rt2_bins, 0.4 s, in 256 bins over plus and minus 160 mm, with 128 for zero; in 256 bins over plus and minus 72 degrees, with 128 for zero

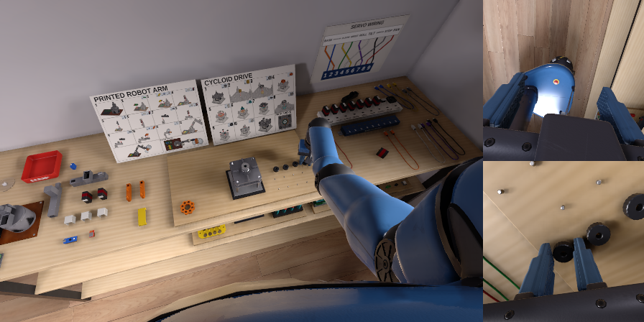R 573 -433 887, 0 0 -100, 41 91 0, 27. L 102 547 1012, 0 1 -100, 100 -8 0, 94. Base. Head -15 57. Camera 98 -18 1758, 53 -14 -84, -26 -97 0

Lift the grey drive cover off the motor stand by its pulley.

0 128 128 133 128 128 128 156 128 128 128 128 128 128 0 128 128 128 128 128
